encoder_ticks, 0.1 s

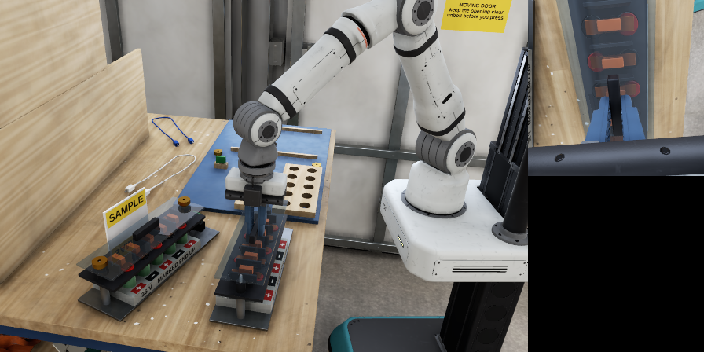R joints -29 27 98 0 55 -48, 531 264 123, 0 0 -100, -98 22 0, 11. Torso joints 441. Camera 550 1066 667, -4 -88 -47, -100 3 2
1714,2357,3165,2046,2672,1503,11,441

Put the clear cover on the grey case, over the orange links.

1714,2360,3165,2045,2670,1504,0,441
